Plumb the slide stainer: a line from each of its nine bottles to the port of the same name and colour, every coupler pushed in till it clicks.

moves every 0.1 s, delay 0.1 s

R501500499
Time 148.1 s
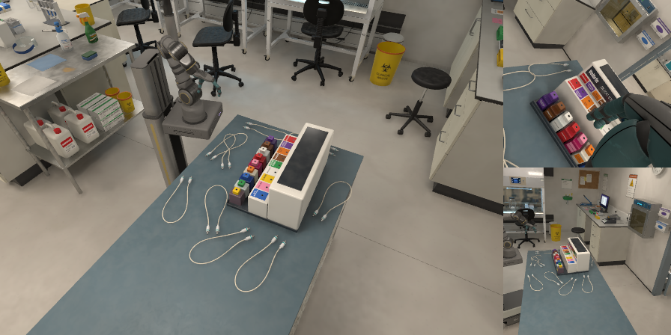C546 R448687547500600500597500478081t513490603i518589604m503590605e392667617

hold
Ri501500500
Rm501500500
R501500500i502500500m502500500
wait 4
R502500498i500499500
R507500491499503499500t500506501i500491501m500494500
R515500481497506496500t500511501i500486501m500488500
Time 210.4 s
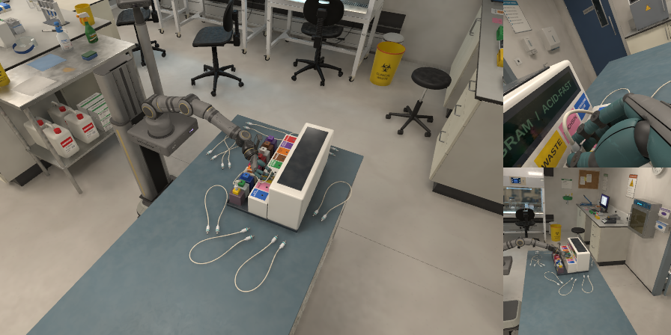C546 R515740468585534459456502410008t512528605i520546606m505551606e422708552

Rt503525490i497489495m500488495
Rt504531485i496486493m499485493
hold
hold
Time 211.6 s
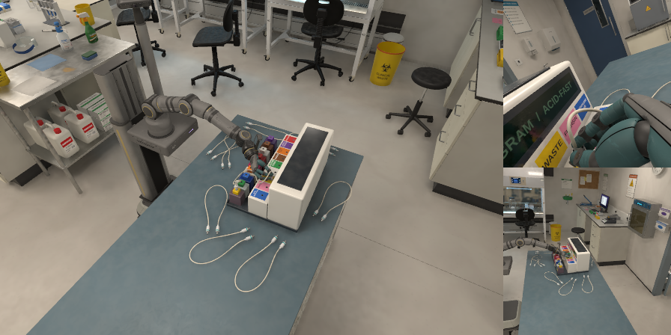C546 R515740468585534459456501410003t511532604i518544605m503550605e422708552

R500513499
R500515499
R500517499
R500519499
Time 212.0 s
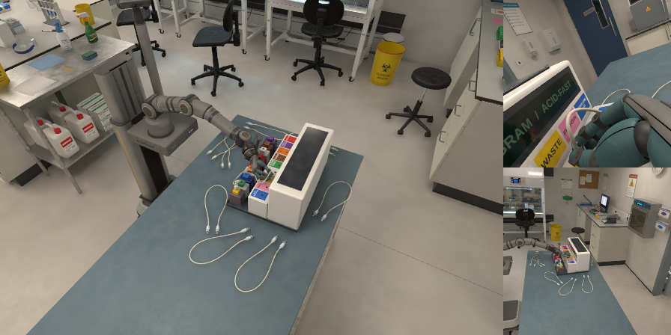C546 R515740469585533459456501410003t512532604i518545605m504551605e422708552

R501519499
hold
hold
hold
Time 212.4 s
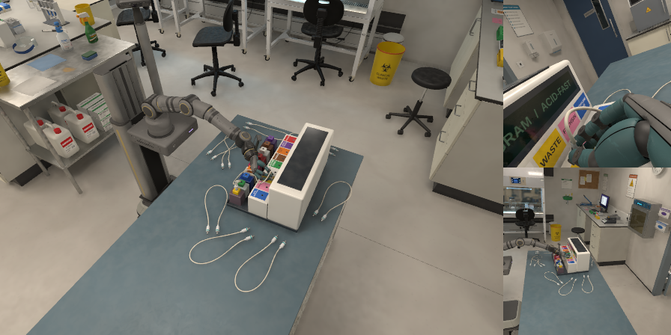C546 R515741469585532459456500410003t513532604i518545605m504551605e423709553

R500508499t503527486
R499500500t502518491i499493496m501491495
R499498500t500500499i501506500m501502499
R499497500t499486500i501515500m501510500
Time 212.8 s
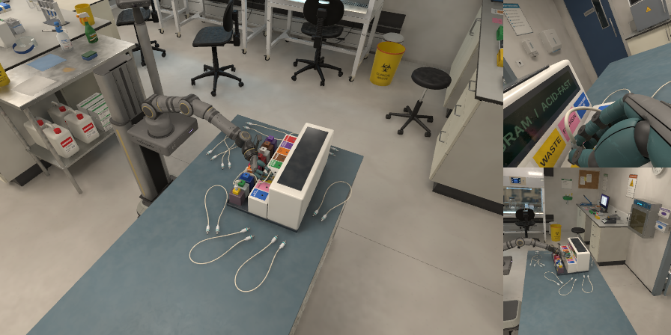C546 R515741469585533459456501410004t513532604i519546605m505552605e422709553

Rt499484501i501517500m501510500
R498497499t500485501i501517500m501509500
R496496501t500494500i500506500m500503500
R491494504i500500501
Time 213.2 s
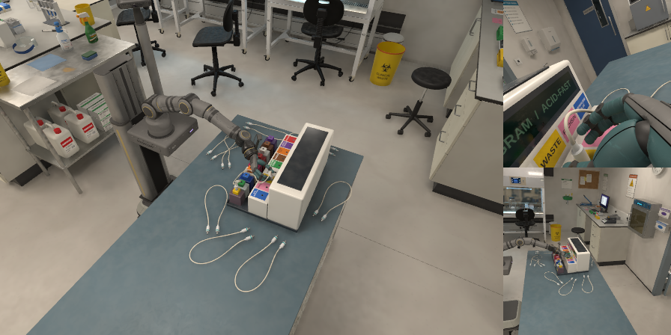C546 R515740469585534459456501410031t513518604i520562605m506561605e422707553

R482491509
R473488512i500498500
R472488513
R475490511
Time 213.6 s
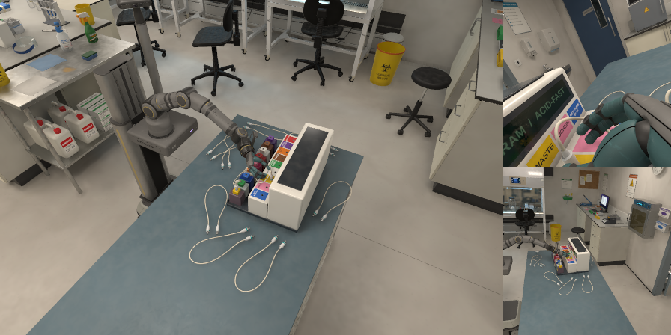C546 R511738471585534459456502410033t513517604i520562606m505562605e420700556

R484494507
hold
hold
hold
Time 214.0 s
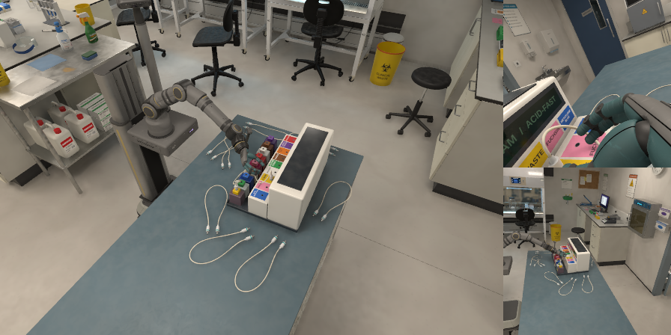C546 R504735474585534460456502410032t513517604i520561605m505562605e416692559

hold
R493498502t500496500i500504500m500504500
R485495506501500501500
R471491513
R460487519501499503500
